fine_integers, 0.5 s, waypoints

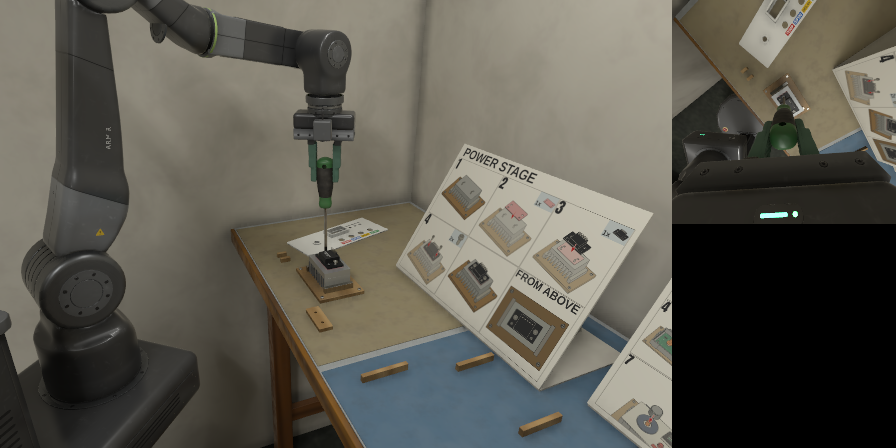R 418 -282 228, 1 0 -100, 21 -98 0, 31. Camera -439 -569 518, 88 27 -40, 30 -95 1
41817,-28201,22766,31205,3234,75,3091

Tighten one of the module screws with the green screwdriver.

42008,-27785,22510,28016,-14265,25,2149
